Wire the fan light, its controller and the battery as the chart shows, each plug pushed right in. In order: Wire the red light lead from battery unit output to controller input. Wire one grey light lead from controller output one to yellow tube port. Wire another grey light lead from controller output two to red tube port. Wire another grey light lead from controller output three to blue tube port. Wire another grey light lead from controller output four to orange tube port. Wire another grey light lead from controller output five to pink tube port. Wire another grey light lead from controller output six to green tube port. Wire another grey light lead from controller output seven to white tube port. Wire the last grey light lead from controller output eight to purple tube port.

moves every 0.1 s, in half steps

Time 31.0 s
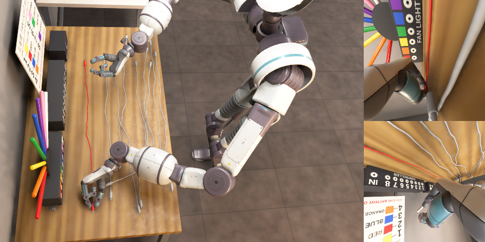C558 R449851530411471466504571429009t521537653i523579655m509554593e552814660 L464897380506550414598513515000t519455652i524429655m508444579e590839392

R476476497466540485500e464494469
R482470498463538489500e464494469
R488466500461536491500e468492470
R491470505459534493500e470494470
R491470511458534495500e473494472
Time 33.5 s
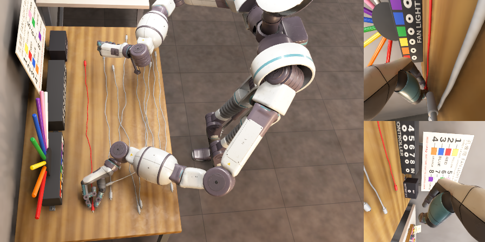C558 R459858571471548583404487474008t521537653i523579655m509554593e539822640 L464897380506550414598513515000t519455652i524429655m508444579e590839392

R508504503496508497500e499502496
R506502503498506500500
hold
hold
hold
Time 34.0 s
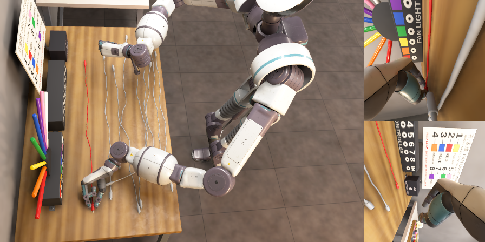C558 R461858572475550583403487479008t521537653i523579655m509554593e539822640 L464897380506550414598513515000t519455652i524429655m508444579e590839392

R490504497
R478510495
R460516495
R442524492
R425534490e480504465
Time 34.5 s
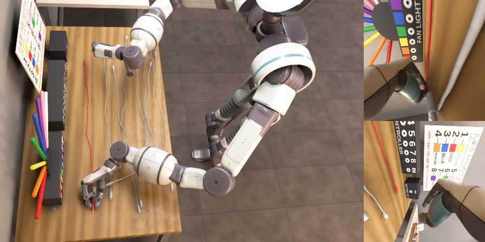C558 R451862571476549584403488479008t521537653i523579655m509554593e537824636 L464897380506550414598513515000t519455652i524429655m508444579e590839392

R413544487e477504457
R413552489e480508453
R425556488e484514455
R446552493498498500500e490514466
R468546496
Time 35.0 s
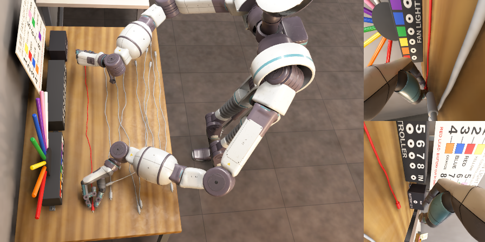C558 R432875568477549584403488480008t521537653i523579655m509554593e532826623 L464897380506550414598513515000t519455652i524429655m508444579e590839392

R484530498
R496518497
R500506500500498500500
R500502500
hold
hold
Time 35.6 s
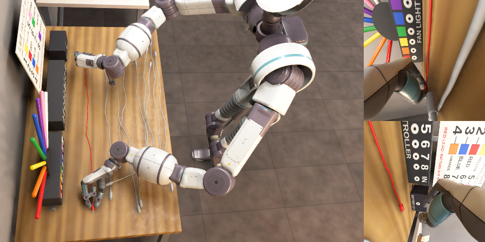C558 R431879568475550583403488479009t521537653i523579655m509554593e532828622 L464897380506550414598513515000t519455652i524429655m508444579e590839392

hold
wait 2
R500516498
R500534498
R500558498500498500500
R500570500e510522487
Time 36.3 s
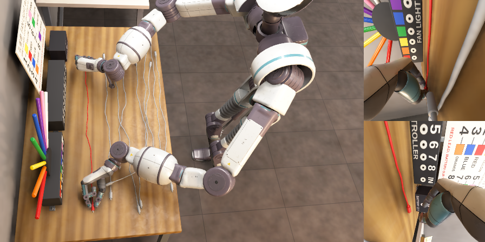C558 R431887568475550583403488478008t521537653i523579655m509554593e533831620 L464897380506550414598513515000t519455652i524429655m508444579e590839392

R502572498498498500500e508522487
R498554498e506518487
R498536500
R500518500
hold
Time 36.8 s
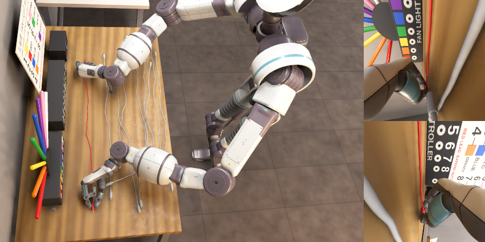C558 R431897567475550583403488478008t519538653i523579655m509554593e535835617 L464897380506550414598513515000t519455652i524429655m508444579e590839392

Rt503500501
Rt505499501
hold
Rt505501501i500498500
R500506502t504504500i501495500
R498508502
Rt504505500i501495500
Ri501494500
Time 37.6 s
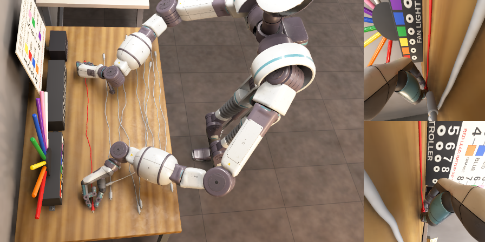C558 R431898567474550583403488478003t518541653i524575655m509554593e535835617 L465897380506550414598513515000t519455652i524429655m508444579e590839392

R500508502t503505500i500494500
Rt503505500i501492499
Rt503505500i501491499
Rt503504499i501492498
Rt504510497i503485495m500500497
